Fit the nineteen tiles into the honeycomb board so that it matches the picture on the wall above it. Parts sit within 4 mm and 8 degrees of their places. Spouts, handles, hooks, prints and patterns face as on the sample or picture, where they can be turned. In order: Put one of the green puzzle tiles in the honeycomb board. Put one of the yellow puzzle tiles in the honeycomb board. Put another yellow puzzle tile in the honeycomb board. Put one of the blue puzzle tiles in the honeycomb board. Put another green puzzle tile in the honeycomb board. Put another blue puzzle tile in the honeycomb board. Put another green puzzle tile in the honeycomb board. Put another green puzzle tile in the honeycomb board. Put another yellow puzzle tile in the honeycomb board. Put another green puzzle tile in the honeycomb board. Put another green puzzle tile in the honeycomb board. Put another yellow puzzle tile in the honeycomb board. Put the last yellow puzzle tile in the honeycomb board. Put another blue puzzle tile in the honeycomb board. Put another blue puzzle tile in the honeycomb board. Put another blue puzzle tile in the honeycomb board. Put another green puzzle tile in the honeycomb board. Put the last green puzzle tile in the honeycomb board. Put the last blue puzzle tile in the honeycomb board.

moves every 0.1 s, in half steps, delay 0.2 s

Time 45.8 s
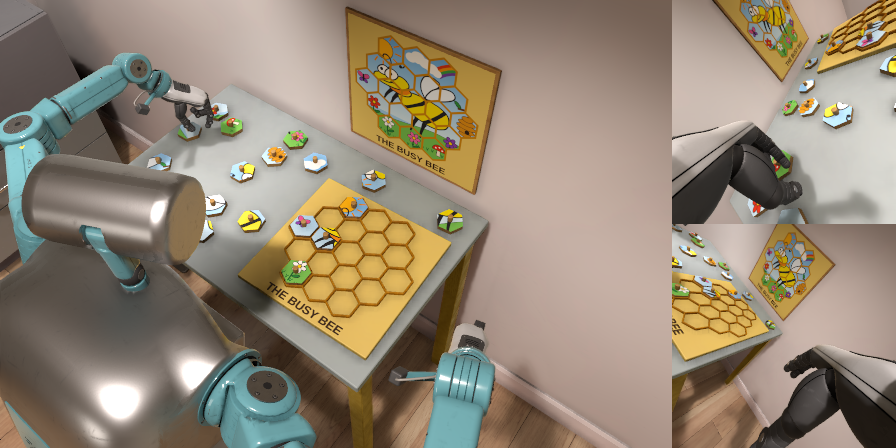C553 R538730346500600500540500592096t515488623i521606624m504606625e502681256 L396761529500600500403500476013t515472624i515434626m506456574e341708463

L480518520501504502500
L491512506
hold
hold
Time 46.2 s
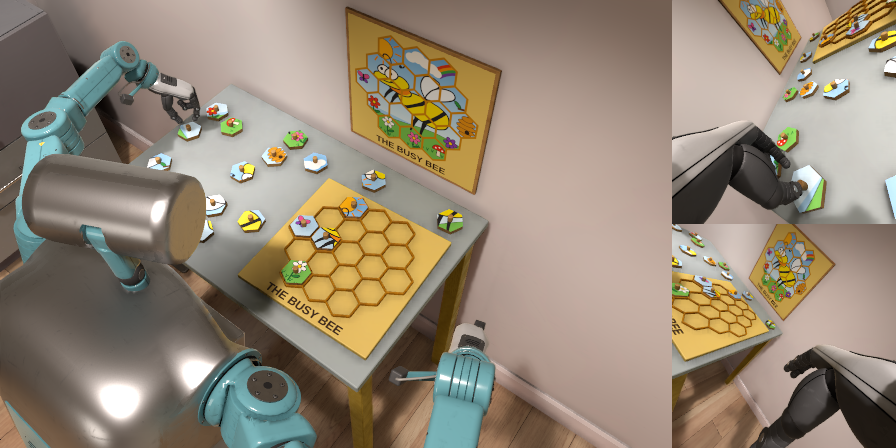C553 R538730346500600500540500592096t515488623i521606624m504606625e502681256 L391764535500600500402500481013t515472624i515434626m506456574e349710466

hold
L499510502
L497520503t500498500i500503500
L499526502t500496499i500505499
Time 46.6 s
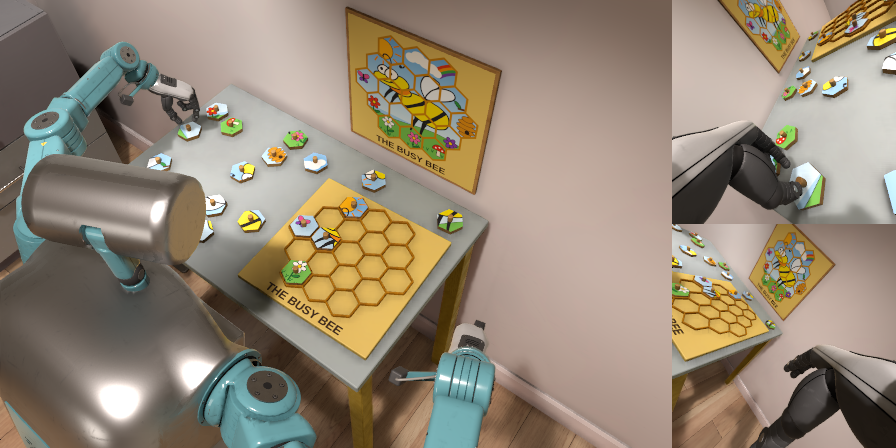C553 R538730346500600500540500592096t515488623i521606624m504606625e502681256 L391765535499600500402499481013t515472624i515434626m506456574e349710466

L498524501t500498500i500502500
L498522501
L498516501t500499500i500502500
Lt500496500i500506500
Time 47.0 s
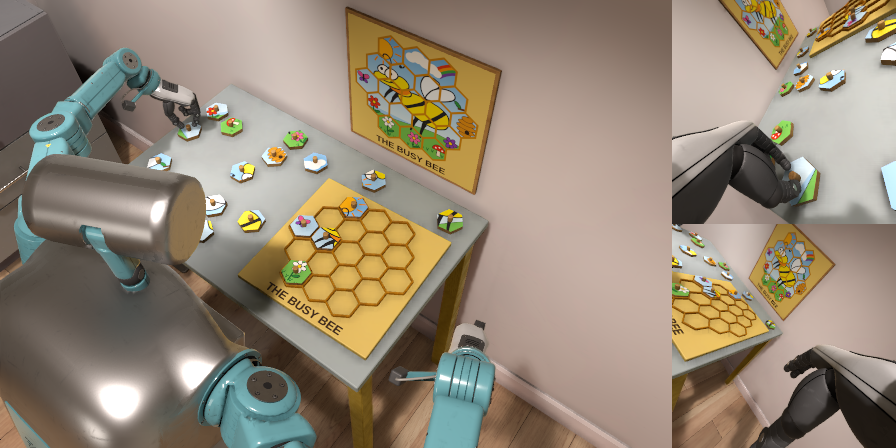C553 R538730346500600500540500592096t515488623i521606624m504606625e502681256 L390770535500600500402500481009t515470624i516436626m506456574e351713466

hold
L500502500t500496500i501506500
Lt500496500i501506500
Lt500501500i500504500
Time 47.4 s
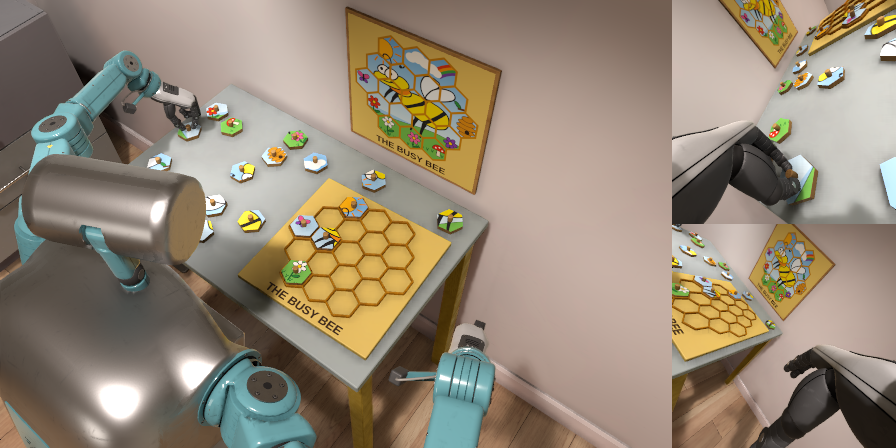C553 R538730346500600500540500592096t515488623i521606624m504606625e502681256 L390771535500600500402500481003t515467624i516442626m506456574e351713466

L500502500500500500500t501496499i501505498
Lt501492497i501508496m500500497
L500500500t501488496i502510496
L500490500m500500497
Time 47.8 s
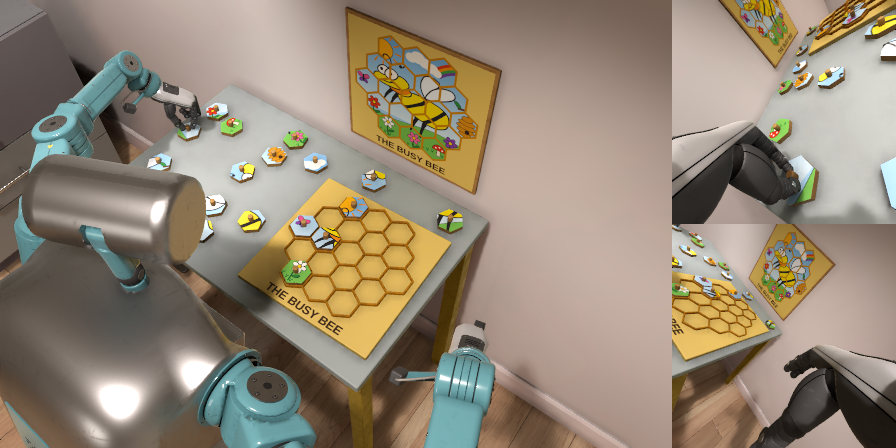C553 R538730346500600500540500592096t515488623i521606624m504606625e502681256 L391771535500600500402500481002t515467624i516444626m506456573e351713466

L500478500m500500497
L501462498t500492498i501509497m500500497
L508452492500498500500t500495499i500506498m500500497
L524450473500496500500t501496499i501505498m500500497
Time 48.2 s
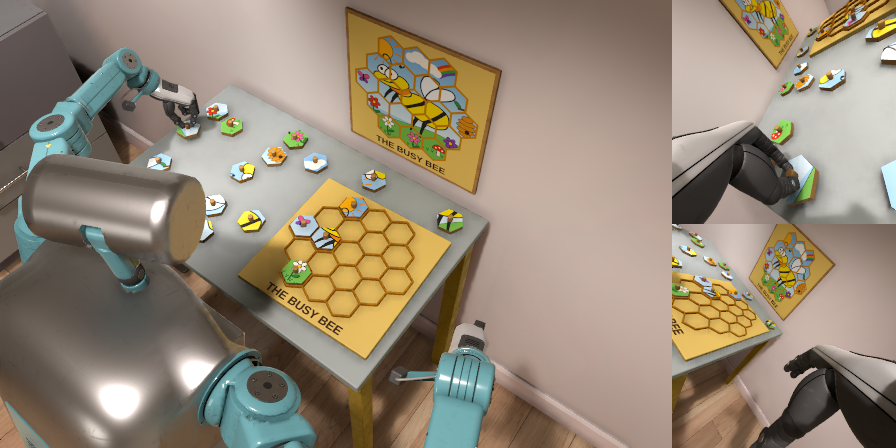C553 R538730346500600500540500592096t515488623i521606624m504606625e502681256 L391767535500600500402500481001t515466624i516444626m506456569e349711466

L541456452500494500500
L559470426500490500500t501495499e435478474
L573486410499486498500t501493498i501506498m500500499e444480476
L581496400499486498500t501492498i501507498m500500499
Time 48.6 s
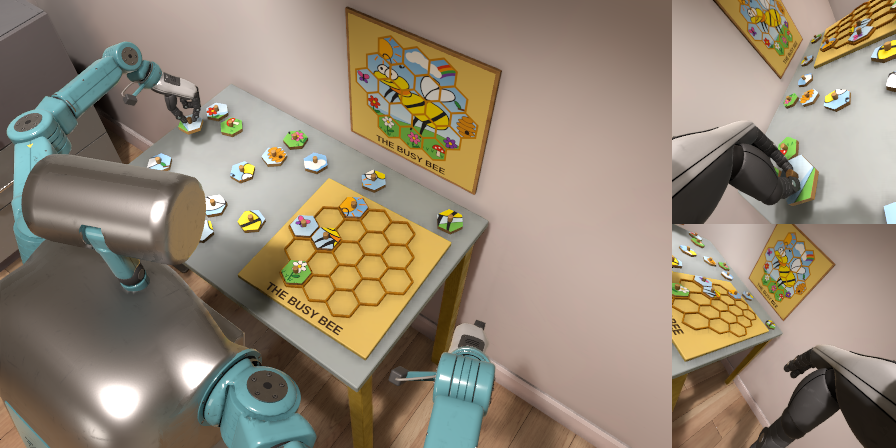C553 R538730346500600500540500592096t515488623i521606624m504606625e502681256 L398758526499600501403499476002t515467624i516444625m507456566e338707462

L585498399499488498500t501491498i501508498m500499498
L585500399498488499500t501491497i501510497m500499498
L583500399498486499500t501490497i502511496m500500498
L582500397498486499500m500500498
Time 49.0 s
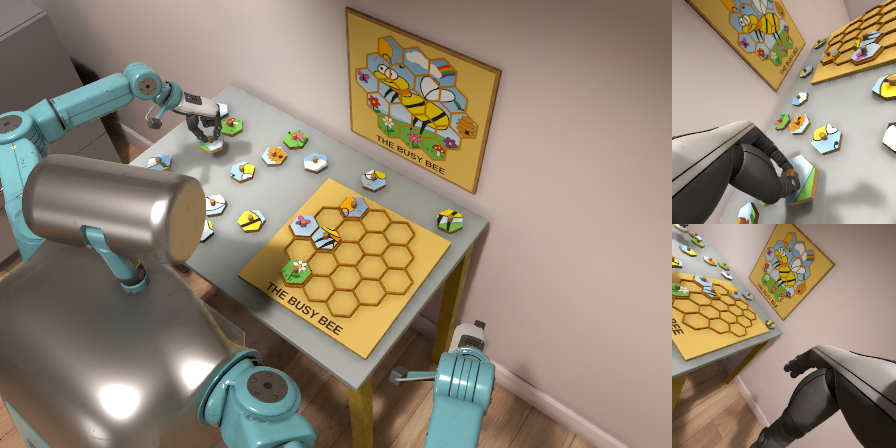C553 R538730346500600500540500592096t515488623i521606624m504606625e502681256 L418758502499600501406500465002t516466624i516444626m507455564e333706459

L583500399499486498500
L583500399498486499500i501510496e547506523
L583500401498486499500e563506527
L581498402500484500500
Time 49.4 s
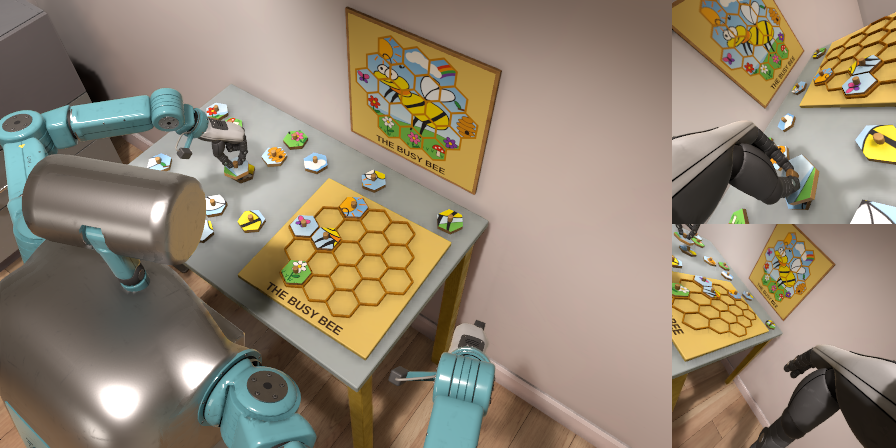C553 R538730346500600500540500592096t515488623i521606624m504606625e502681256 L433758483500600500410500457001t516466624i517444626m507455563e339707463

L581500402500484500500
L583500401499486498500
L583500401498486499500
L581500402498486501500e630514505
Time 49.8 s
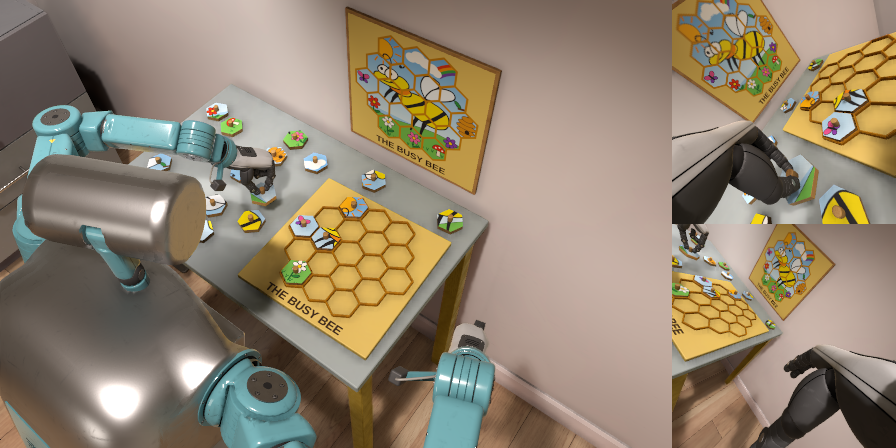C553 R538730346500600500540500592096t515488623i521606624m504606625e502681256 L453758460500600500415500447001t516466624i516444625m507455563e358711468

L581500402500486500500e637510492
L581502402502486499500e639514479
L579506402500486500500e636516466
L568510415500488500500
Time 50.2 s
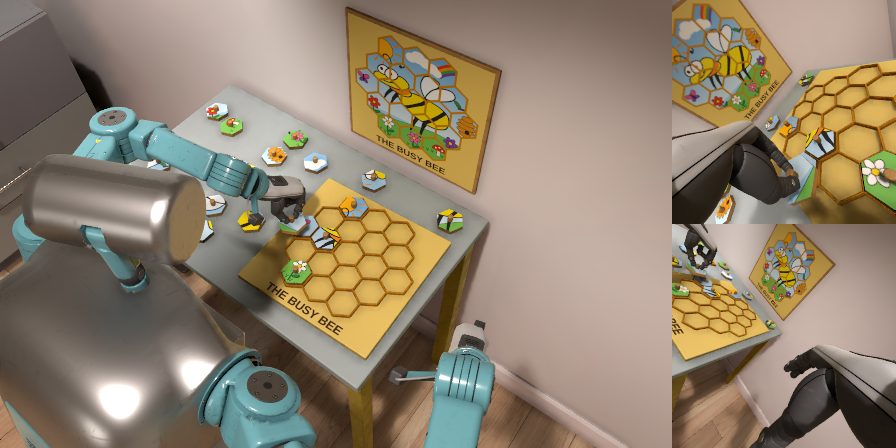C553 R538730346500600500540500592096t515488623i521606624m504606625e502681256 L468758442500600500421500439001t516466624i516444625m507455563e386714467

L554510432500490500500
L534510458
L517508479499498498500
Lt501492497i501509497
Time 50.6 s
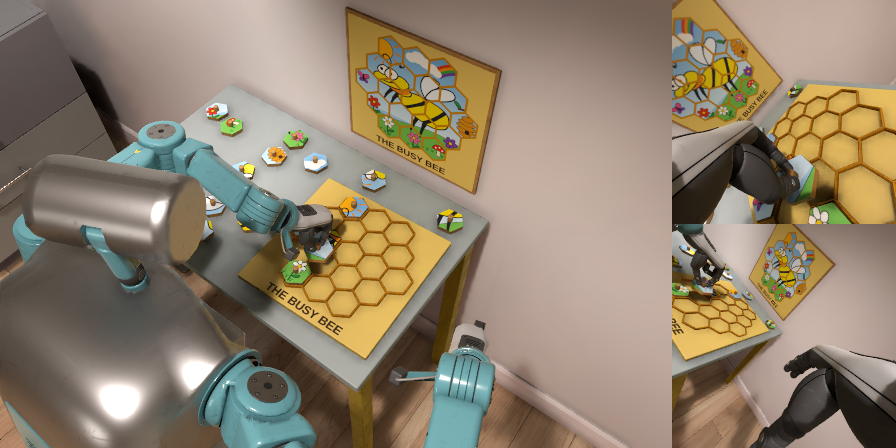C553 R538730346500600500540500592096t515488623i521606624m504606625e502681256 L480760427500600500425500434001t516466624i516444625m507455563e406717459

Lt501495499i501505499
L500500500t501496499i501504499m500500502
Lm500501503
hold
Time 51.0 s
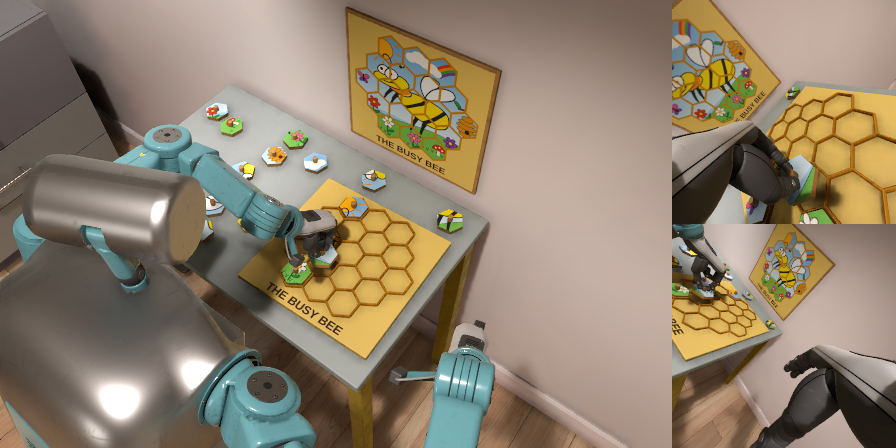C553 R538730346500600500540500592096t515488623i521606624m504606625e502681256 L480760426500600500425500433002t516466624i516443626m507455563e406718459

Lm500501502
hold
L500506500
L498514501501504502500
L496522501501506502500
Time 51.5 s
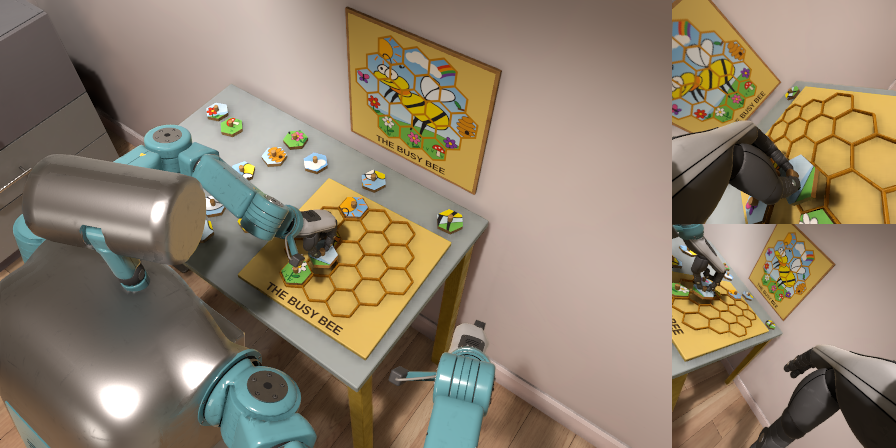C553 R538730346500600500540500592096t515488623i521606624m504606625e502681256 L480761426500600500425500433002t516466624i517443626m507456566e406718458

L496524501
L498522501
L501518502
L500514500
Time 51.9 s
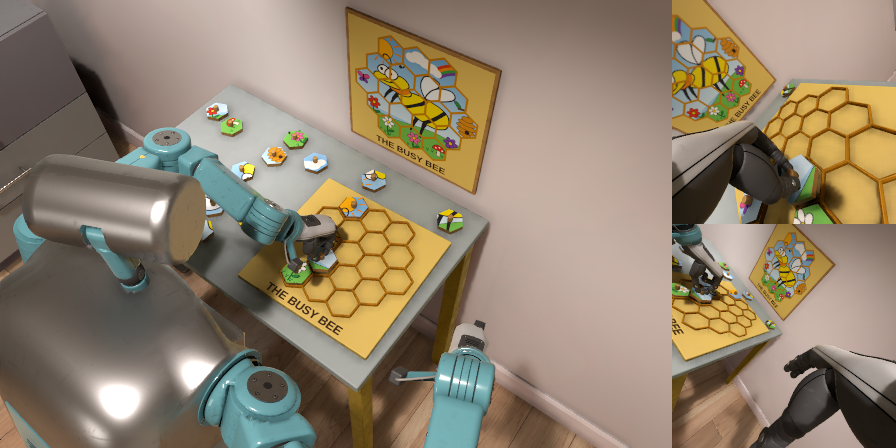C553 R538730346500600500540500592096t515488623i521606624m504606625e502681256 L480765427500600500424500436002t516466624i517443626m507456566e405720458

L500510500
L500506500t500498499i500503499
Lt500499500i500501500
Lt500501500i500499500
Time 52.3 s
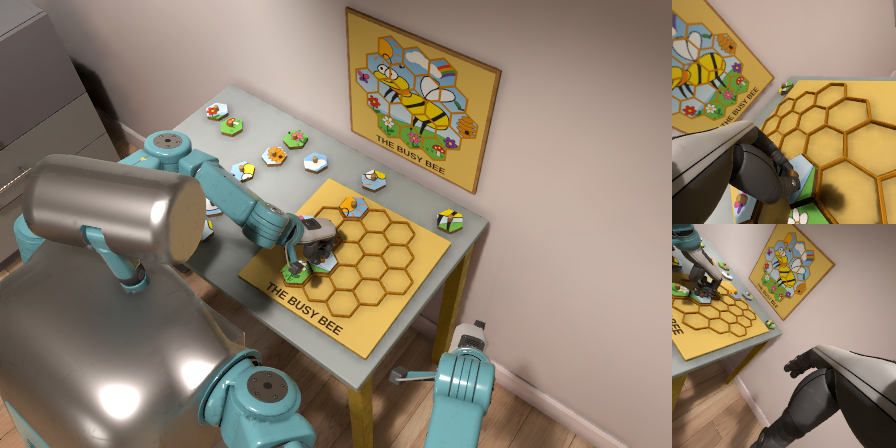C553 R538730346500600500540500592096t515488623i521606624m504606625e502681256 L480768427500600500424500435002t516467624i516443626m507456566e405721458

Lt500501500i500498500
Lt500502500i500497500
Lt500503500i499496500
Lt500503500i499495500
Lt500501500i499495500
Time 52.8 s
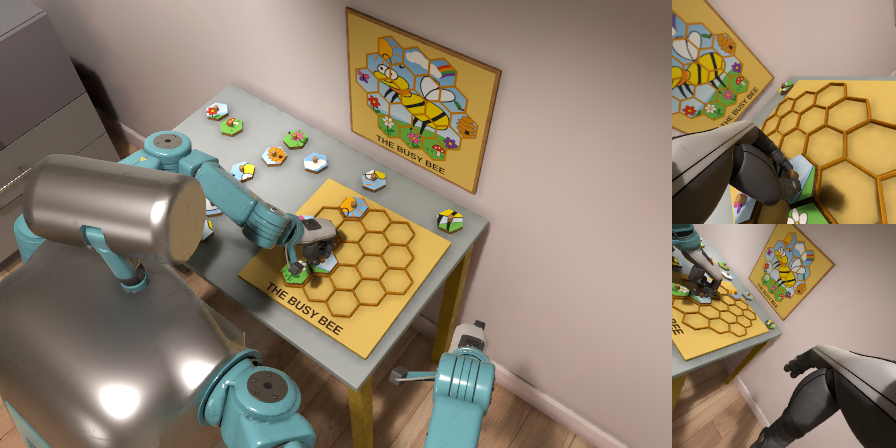C553 R538730346500600500540500592096t515488623i521606624m504606625e502681256 L480768427500600500424500435006t516469624i516441626m507456566e405721458

Li500496500
Li500497500
L500496500t500502500i500493500m500500502
L500490500m500499504
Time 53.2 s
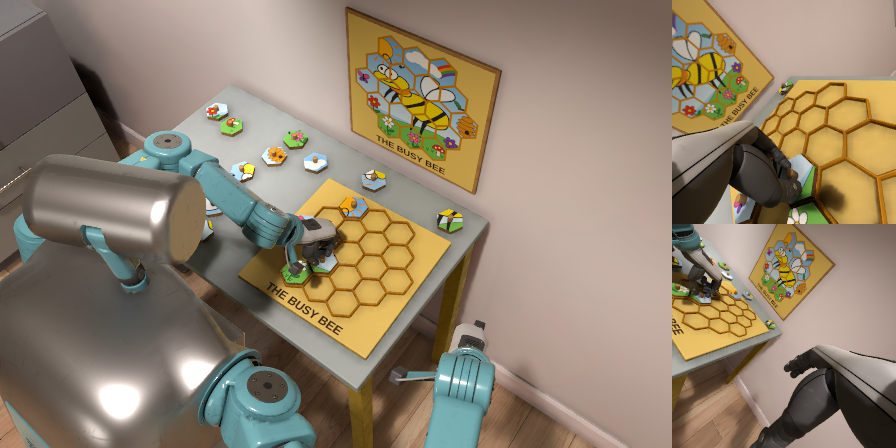C553 R538730346500600500540500592096t515488623i521606624m504606625e502681256 L480768427500600500424500435009t516470624i516436625m507456566e405721458

L500480500i500497500e501482504
L501472502i500502500m500500505
L493468512500498500500m500500502
L482468532500494500500m500500502
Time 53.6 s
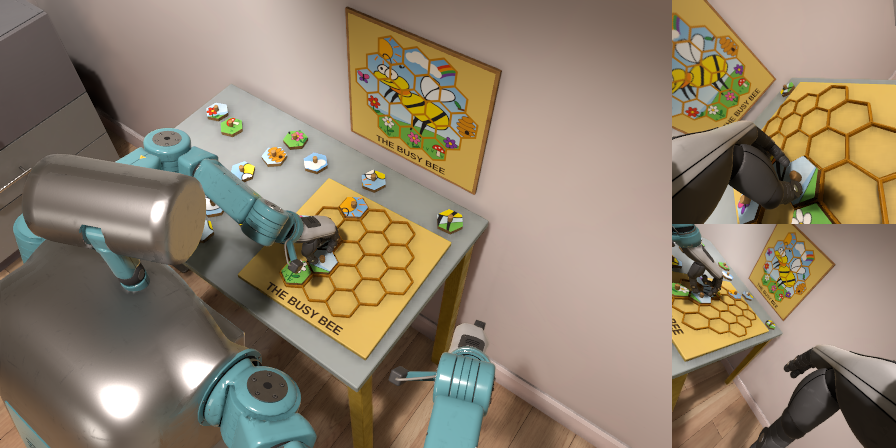C553 R538730346500600500540500592096t515488623i521606624m504606625e502680256 L480763427500600500424500435013t515472624i516432625m507456572e405719459

L466476559498488501500i499501500m500500502
L449486588500482500500
L439494605500478500500e410486534
L433498615500478500500e404484530
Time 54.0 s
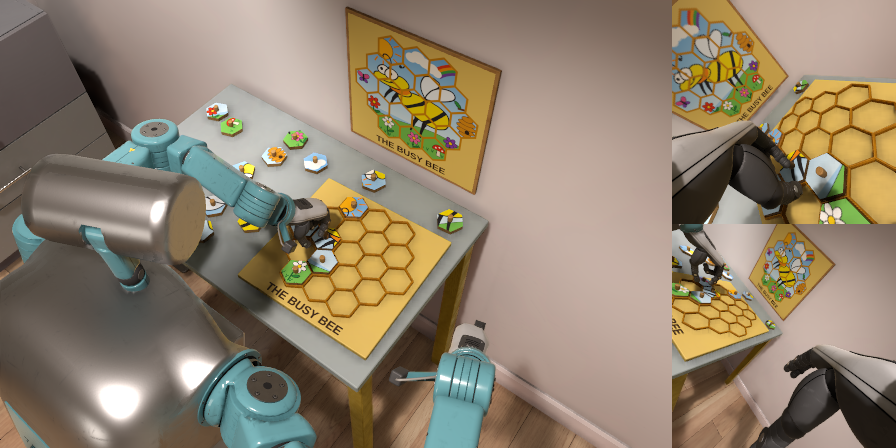C553 R538730346500600500540500592096t515488623i521606624m504606625e502680256 L471759441500600500431500428013t515472624i515433625m507456574e395716464

L432498618500476500500e404488521
L432500618500476500500e408490512
L432500618500476500500e415488506
L432500618500476500500e421488500
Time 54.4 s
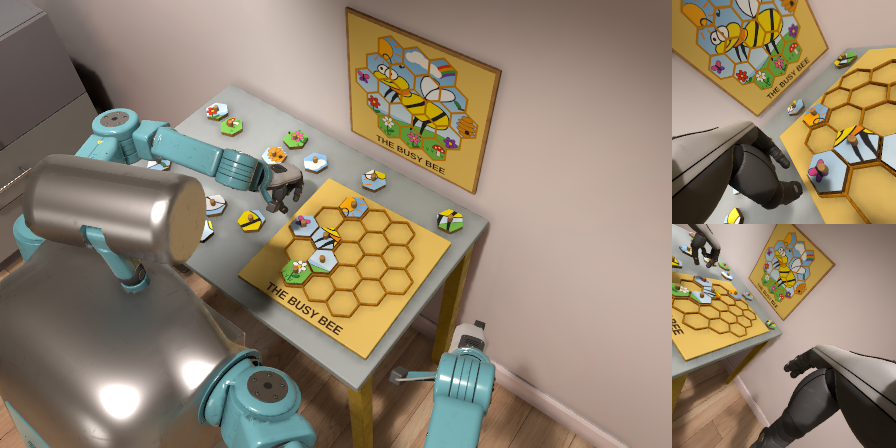C553 R538730346500600500540500592096t515488623i521606624m504606625e502681256 L459759463500600500442500418012t515472624i515434625m507456574e375713468

L432500618500476500500e431488498
L432500618502476501500e441488495
L432500618502476501500e451490495
L432500618500476500500e459492494
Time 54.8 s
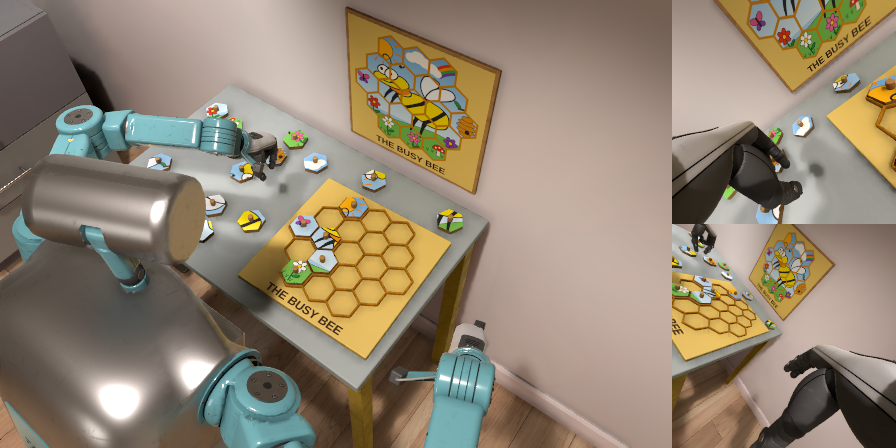C553 R538730346500600500540500592096t515488623i521606624m504606625e502681256 L443759491500600500459500409012t515472624i515434625m507456574e360711468

L432500618500476500500e467494494
L432500618502476499500e478494496
L432500618502476499500e491494498
L432500618502474499500
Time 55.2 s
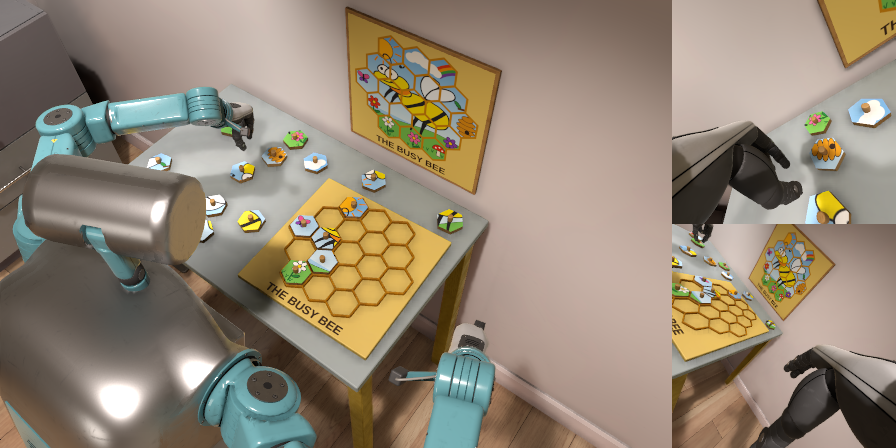C553 R538730346500600500540500592096t515488623i521606624m504606625e502681256 L430759513500600499474499403012t515472624i515434625m507456574e353709467

L432502618502476499500
L433510615501476502500
L440516607501478502500
L450522590502482499500
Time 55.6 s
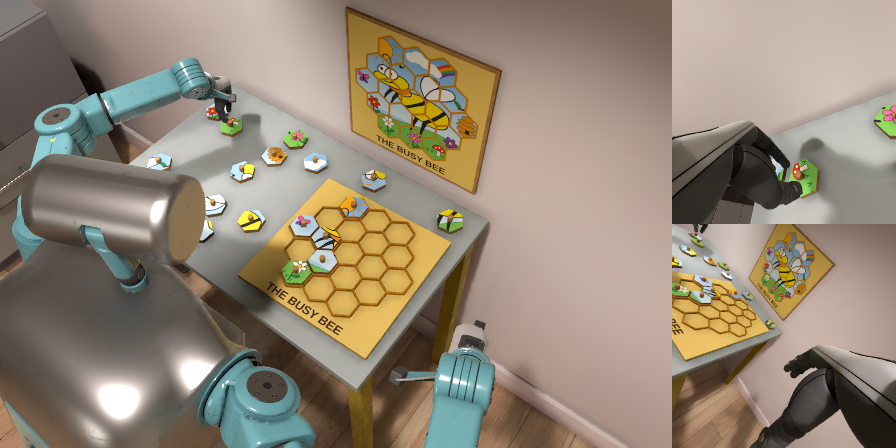C553 R538730346500600500540500592096t515488623i521606624m504606625e502680256 L415759538500600499492499400012t515472624i515434625m507456574e356709468

L464522566502486499500
L481520536502492501500
L495514514
L501508504
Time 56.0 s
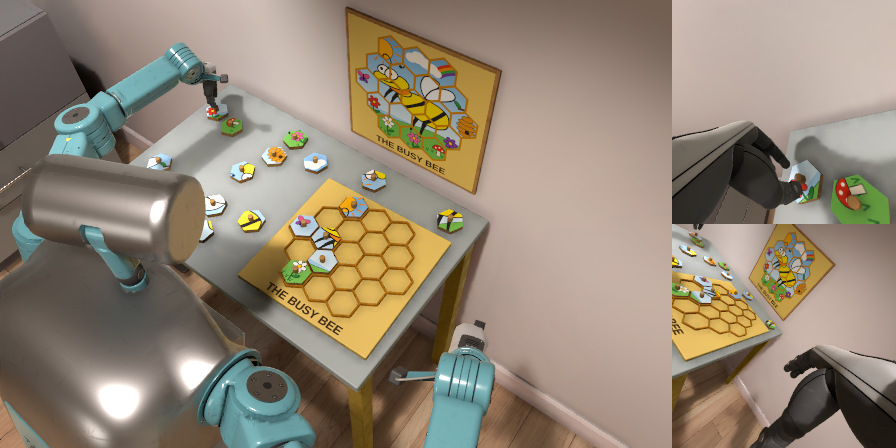C553 R538730346500600500540500592096t515488623i521606624m504606625e502680256 L407764552500600499502499400012t515472624i515434625m507456574e364711469

hold
L502502499
hold
hold
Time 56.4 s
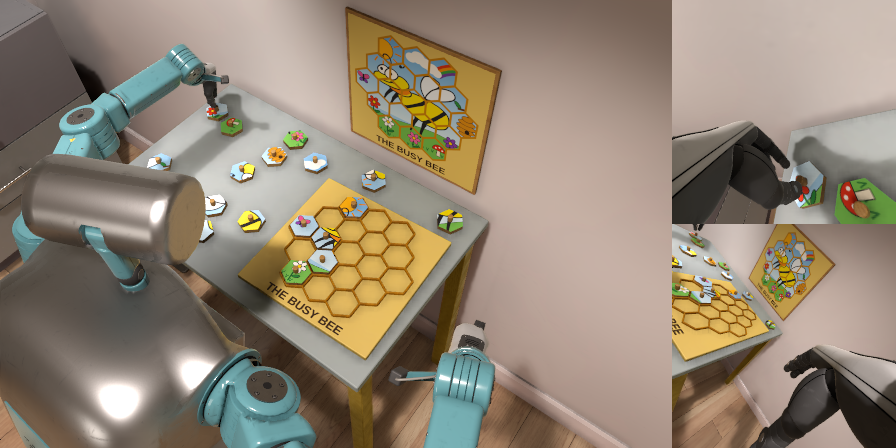C553 R538730346500600500540500592096t515488623i521606624m504606625e502680256 L407765553500600500502500400012t515472624i515434625m507456574e365711469

hold
L500510500
L500518500t500498500i500503500
L500524500t500497499i501504499
L502526499t500499500i500502500
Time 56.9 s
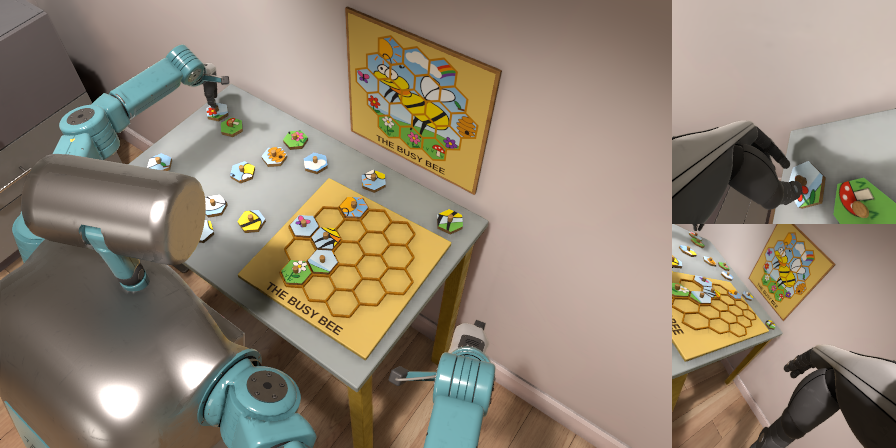C553 R538730346500600500540500592096t515488623i521606624m504606625e502680256 L407767553499600500502500400012t515472624i515434626m507456574e365712468

L502522499t500498500i500503500
L500516500t500495499i500506499m500500498
Lt499497500i500504500m499500501
Lt499497500i500504500
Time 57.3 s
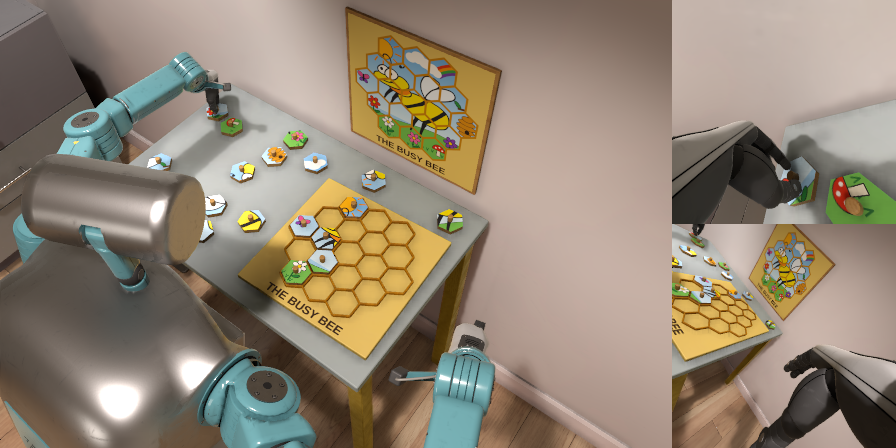C553 R538730346500600500540500592096t515488623i521606624m504606625e502680256 L407771553499600500502500400008t516470624i515437625m507456574e366714468

L500500500i500503501
Lt500497500i500504500
Lt501500500i500502499
Lt501496499i501505498m500500498
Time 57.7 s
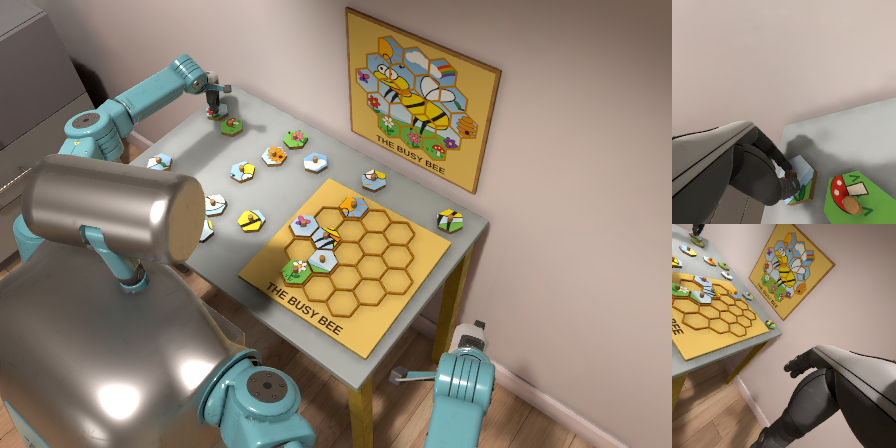C553 R538730346500600500540500592096t515488623i521606624m504606625e502680256 L407771553500600500502500400003t515467624i516442626m506456575e366714468

Lt501491498i501508497m501500497
L500498500t501490497i502508497
L500490500t501490497i502509497m500500497
L500478500m500500497e492484502
L501462498i501510497m500500497
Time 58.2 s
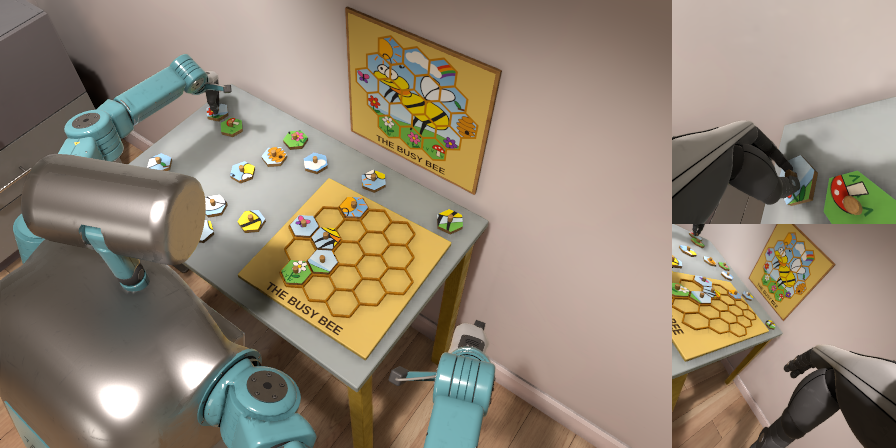C553 R538730346500600500540500592096t515488623i521606624m504606625e502680256 L407771553499600500502500400001t515465624i517443625m507456571e366714468

L506452490500502500500m500500497
L518450466499506498500
L530456442500512500500m500500497
L545470413500518500500
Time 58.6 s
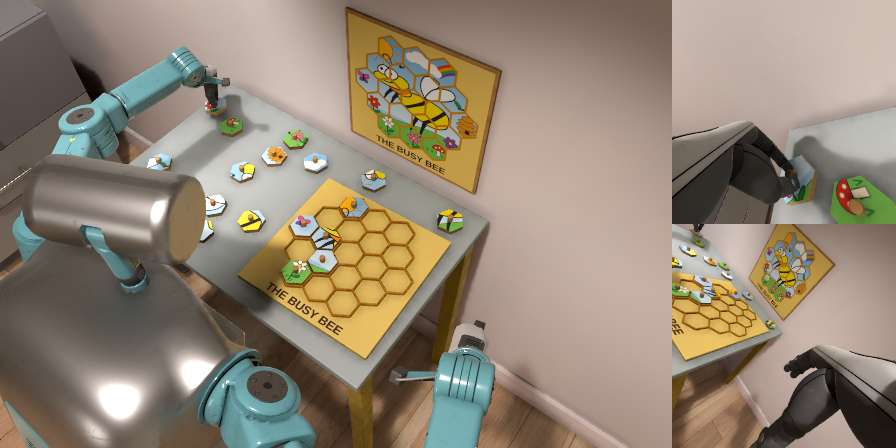C553 R538730346500600500540500592096t515488623i521606624m504606625e502681256 L409762550500600500500500400001t515465624i516443625m506456568e362710469

L556486394500522500500m500500497
L560496383498524501500e465496493
L561500380498524501500m500500497e478494496
L563500380498524499500
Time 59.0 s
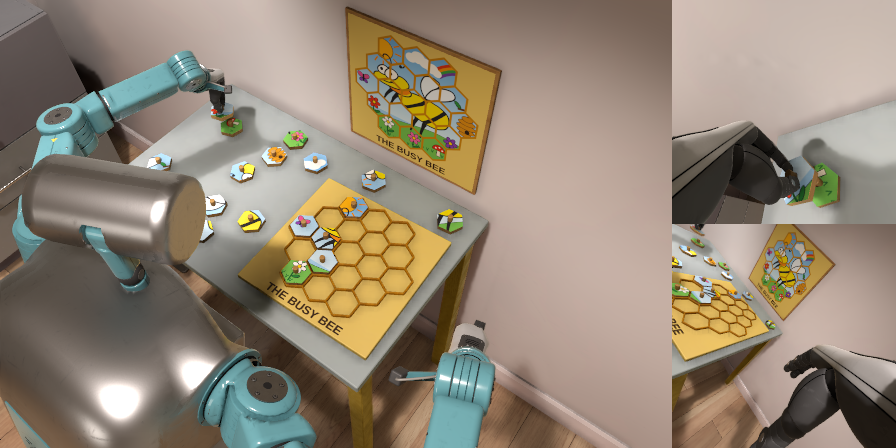C553 R538730346500600500540500592096t515488623i521606624m504606625e502681256 L419758529500600501485501401001t515465624i516443625m506456565e352709467

L564502382498526499500
L564502382498526501500
L563500380498524501500
L563500380498524501500e533504508
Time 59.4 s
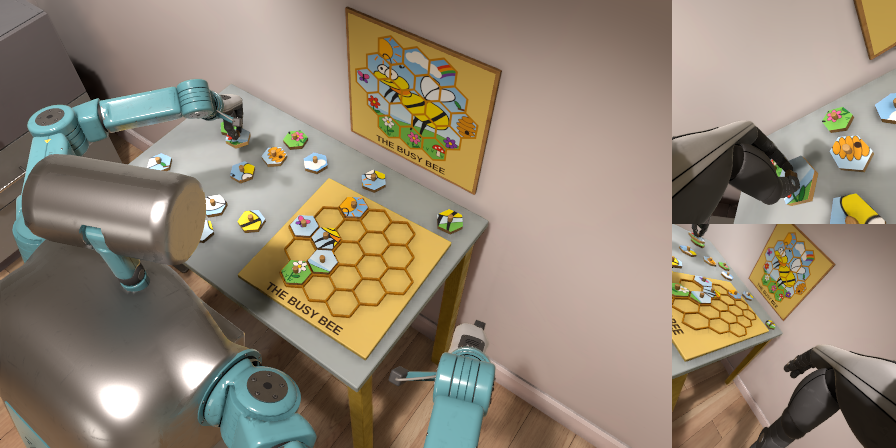C553 R538730346500600500540500592096t515488623i521606624m504606625e502681256 L432758504500600501468501405001t515465624i516443625m507456563e352710467

L562502382498524501500e544502509
L562500382498524501500
L564500382498524501500
L564500382498526501500
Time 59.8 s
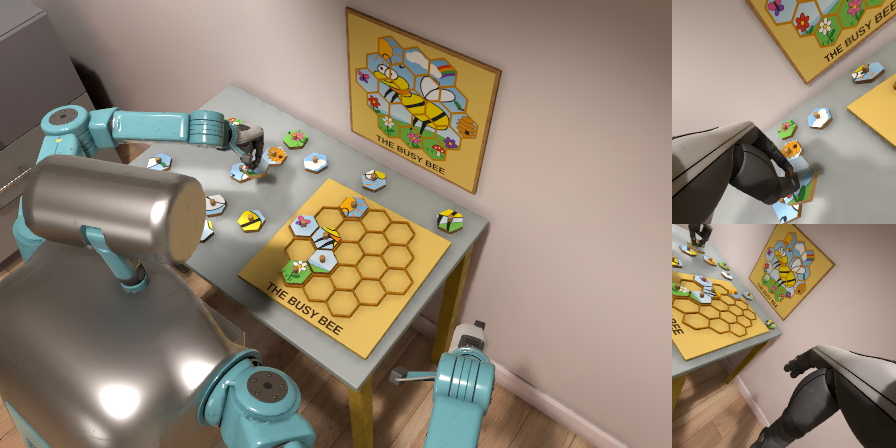C553 R538730346500600500540500592096t515488623i521606624m504606625e502681256 L444758482500600501454500411001t515465624i516443625m507456563e360711468

L562502382500526500500e581510499
L560504383500524500500e586506496
L560504385498524499500
L554508399498520501500
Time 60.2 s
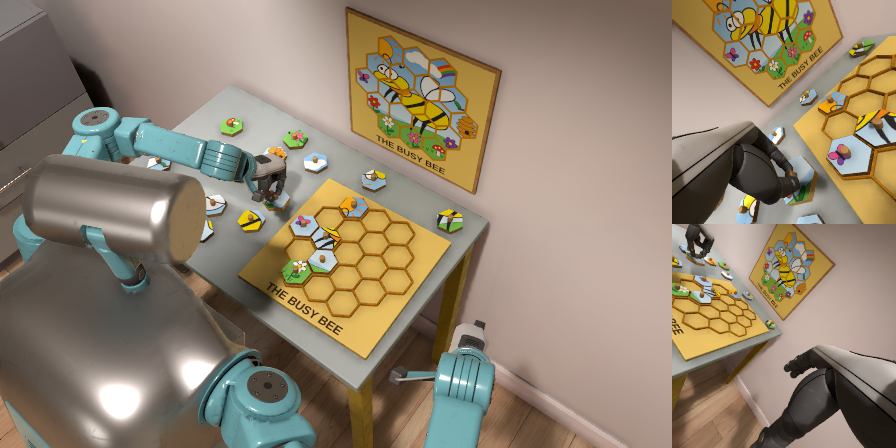C553 R538730346500600500540500592096t515488623i521606624m504606625e502681256 L457758457500600501438500421001t515465624i516443625m507456563e377713468

L541510421500516500500
L526510452500510500500
L512508476498506499500
L504506493
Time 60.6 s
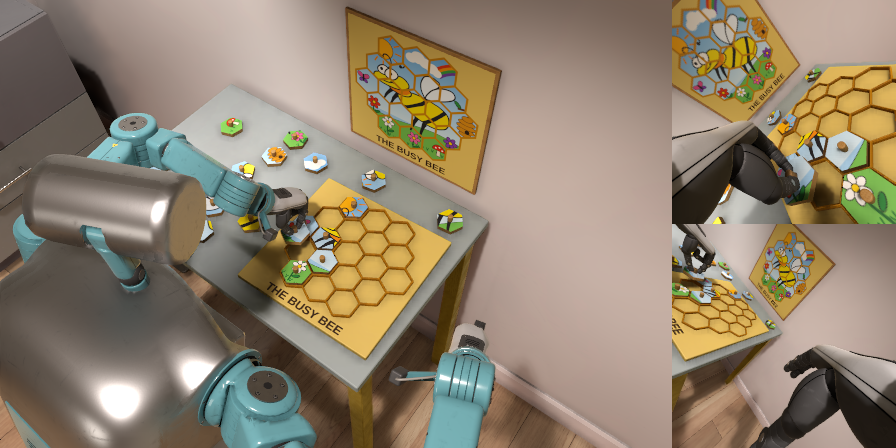C553 R538730346500600500540500592096t515488623i521606624m504606625e502681256 L467759437500600500428500430001t515465624i516443625m507456563e392717465

hold
hold
hold
L498510501502498501500
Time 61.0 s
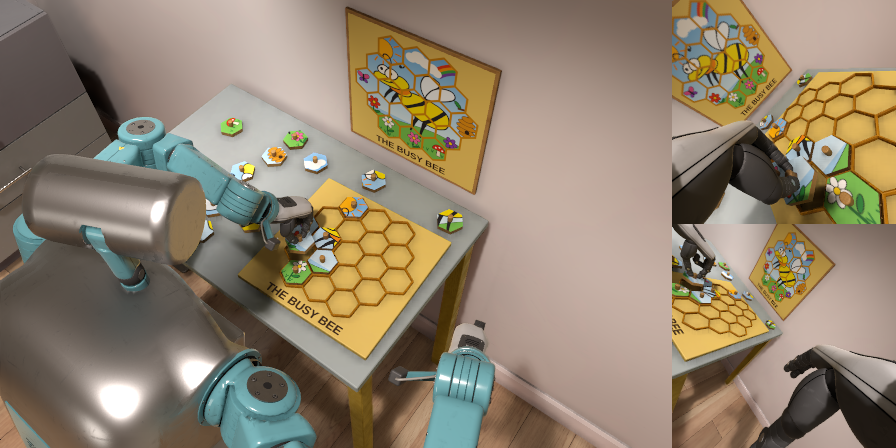C553 R538730346500600500540500592096t515488623i521606624m504606625e502681256 L468760436500600499427500432001t515465624i516443625m507456563e392717465

L498518499502496501500
L499524498
L499524498
L500522500
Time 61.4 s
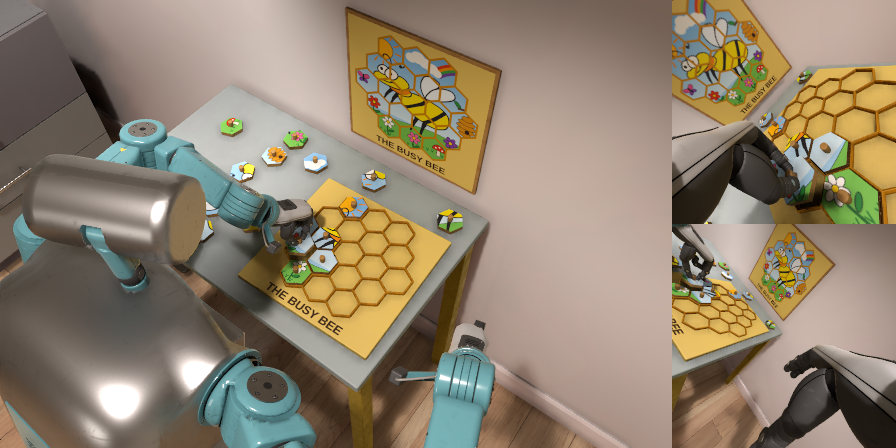C553 R538730346500600500540500592096t515488623i521606624m504606625e502681256 L468764435500600500428500430001t515465624i516443625m507456563e392719464

L500516500
L500510500
L500506500t500493498i501507498m500499500
L500504500t500498499i500502499m500499500
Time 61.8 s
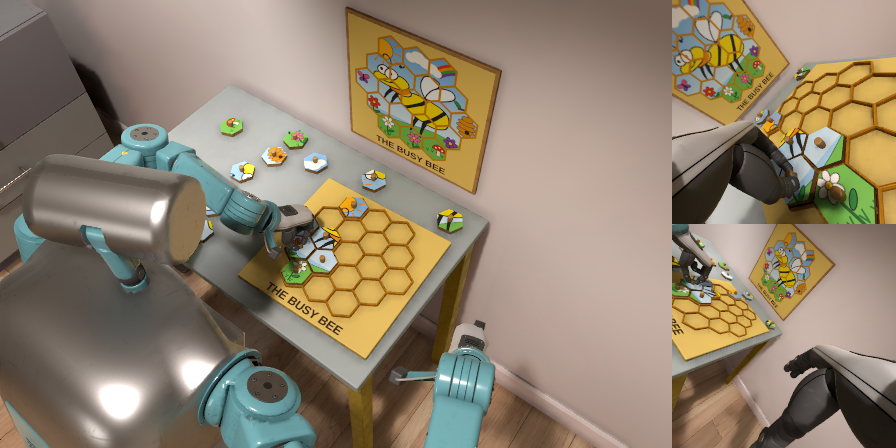C553 R538730346500600500540500592096t515488623i521606624m504606625e502681256 L468767435500600500428500430001t515465624i516443625m507456563e392721463

Lt500501500i500499500m500501500
Lt500501500i500499500m500501500
Lt500501500i500498500
Lt501502500i500498500
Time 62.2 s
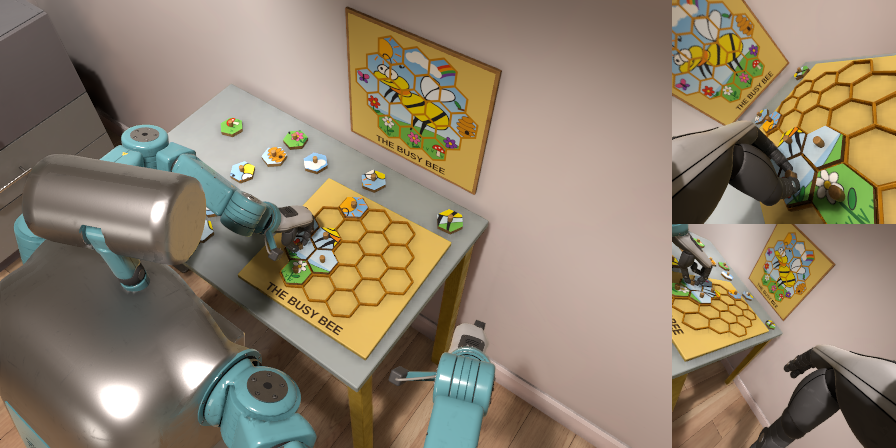C553 R538730346500600500540500592096t515488623i521606624m504606625e502681256 L468768435500600500428500430004t515467624i516442626m507456563e392721463

Lt501504500i500497500
Lt500503500i499497500m500500501
Lt500501500i499496500m500502503
Lm500501507
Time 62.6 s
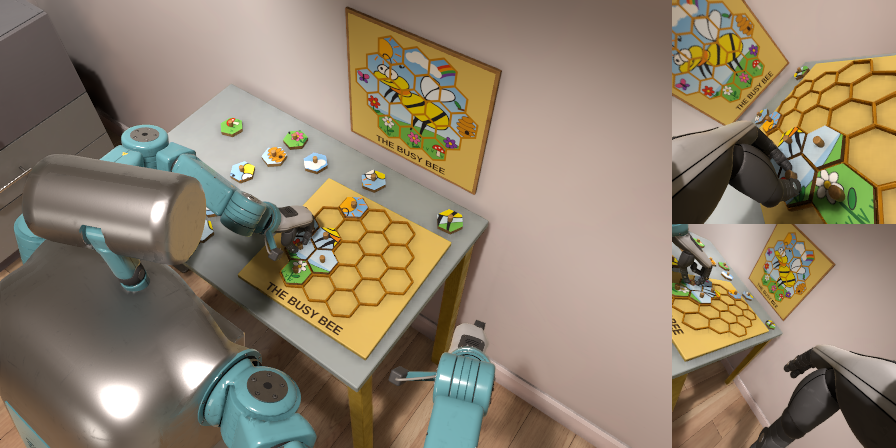C553 R538730346500600500540500592096t515488623i521606624m504606625e502681256 L468768435500600500428500430008t515471624i516439625m507456563e392721463

Lt500501500i500496500m500500505
L500494500t500502500i500497500m500500503e501490502
L500484500m500500502e503486503
L500474500m500500502e503484503
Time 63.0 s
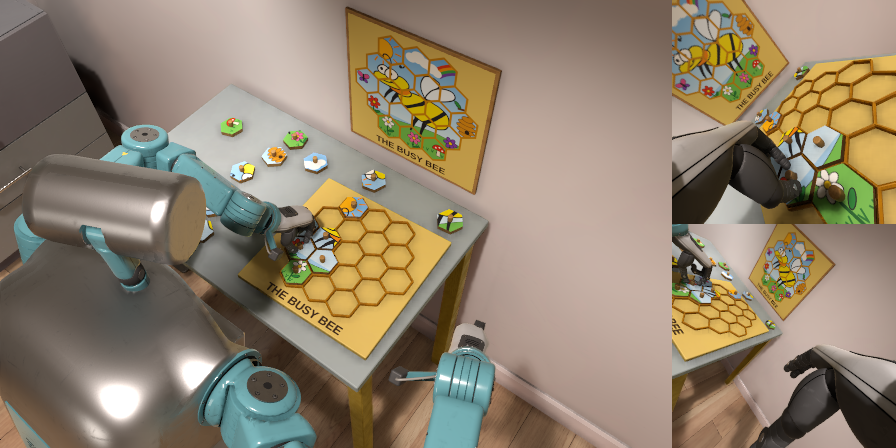C553 R538730346500600500540500592096t515488623i521606624m504606625e502681256 L468767435500600500428500430011t515472624i515434626m507457569e392721464

L497470505500498500500m500500502e499484504
L487468520500490500500m500500502e488482507
L474470542500482500500m500500502e471482514
L455480572500474500500m499500502e444486517
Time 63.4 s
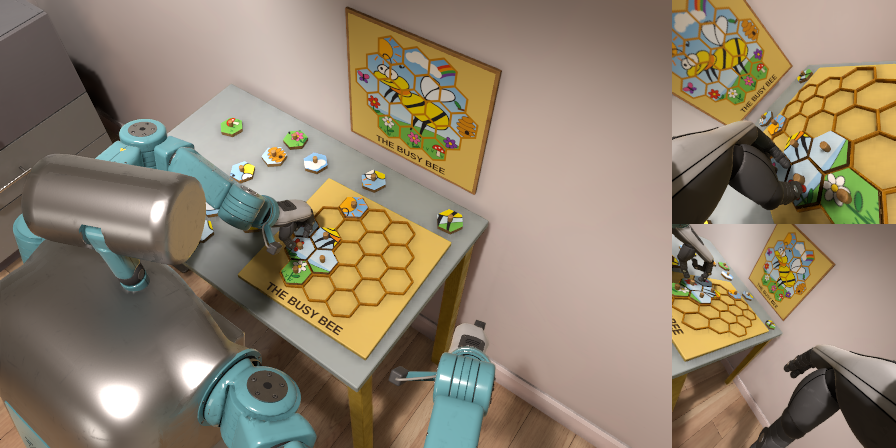C553 R538730346500600500540500592096t515488623i521606624m504606625e502680256 L467761437500600500430500428012t515472624i515434626m507457571e391717465

L441490597500464500500m499500502e426488518
L432496609500458500500m500499502e419490513
L429500614500456500500e420490509
L429502614500456500500m500499501e424490504
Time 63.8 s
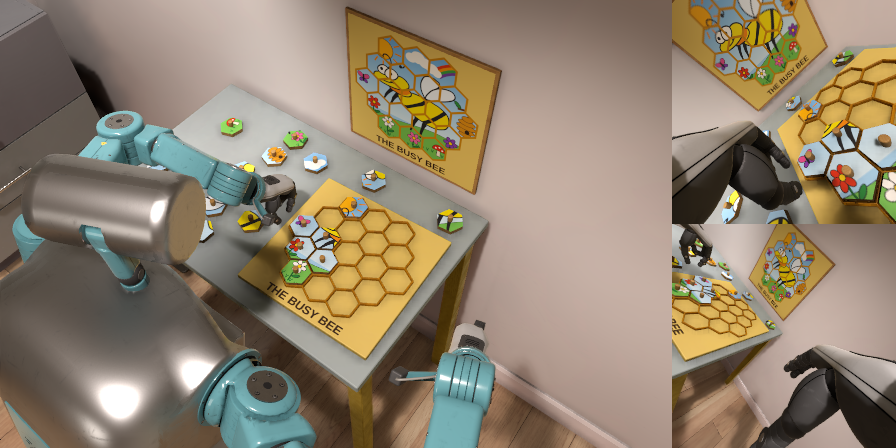C553 R538730346500600500540500592096t515488623i521606624m504606625e502680256 L453758459500600500453500412012t515472624i515434626m506457574e377714468

L429500614500456500500e432490500
L429504612501458502500e439492498
L430512610501458502500e449496495
L439520597502464499500e465498495
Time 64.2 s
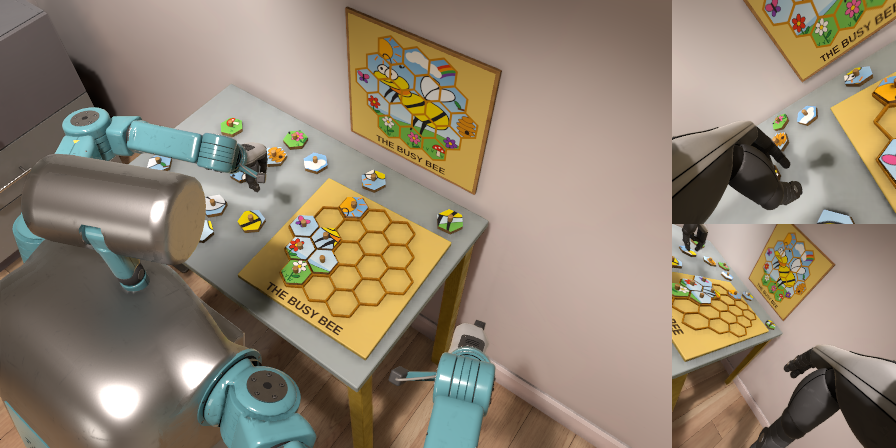C553 R538730346500600500540500592096t515488623i521606624m504606625e502681256 L440759480500600500479500402012t515472624i515434626m506456574e362712468

L450522577502470499500
L471520547502482499500
L488516524502490499500
R500500500 L496510507
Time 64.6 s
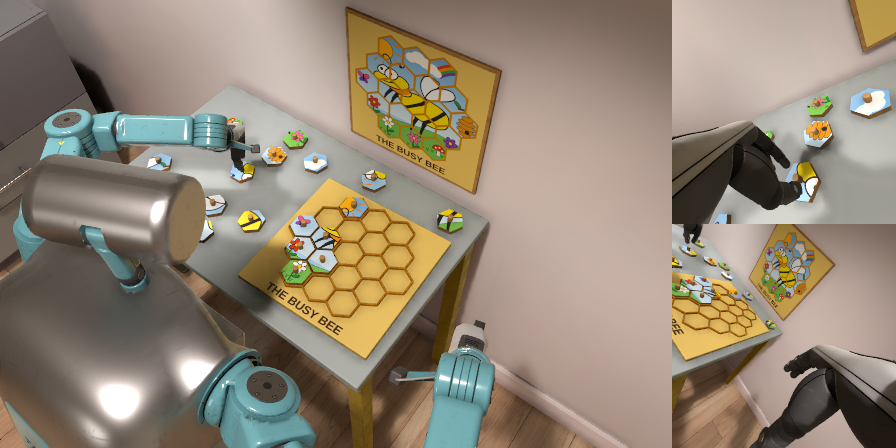C553 R538730346500600500540500592096t515488623i521606624m504606625e502681256 L429763497500600500502500400012t515472624i515434626m506456574e356713467

hold
L500502500
hold
hold
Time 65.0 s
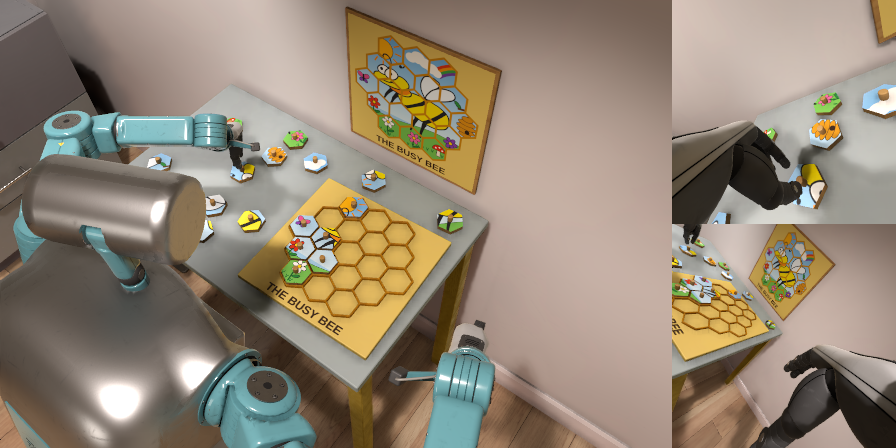C553 R538730346500600500540500592096t515488623i521606624m504606625e502681256 L429764497500600500503500400012t515472624i515434626m506456574e356713467

hold
L501508498
L501518498498500501500t500498500i500503500
L500526500i500504499m500500499
L498526501t500499500i500502500m499500500
